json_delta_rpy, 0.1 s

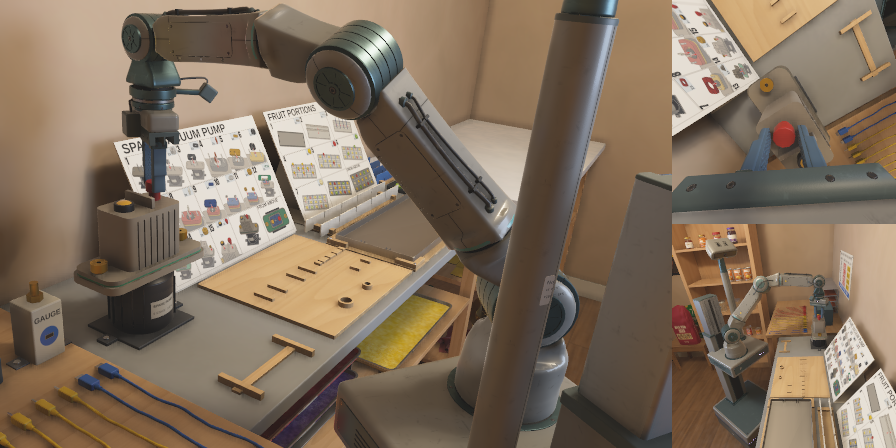R 493 413 249, 0 0 -100, -99 -10 0, 33. Base. Camera -482 594 563, 82 -44 -35, -44 -89 9

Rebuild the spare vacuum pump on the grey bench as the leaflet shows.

{"arm": {"position": {"x": -0.3, "y": 0.4, "z": 0.4}, "rotation": {"roll": -0.1, "pitch": 0.0, "yaw": 12.1}}}
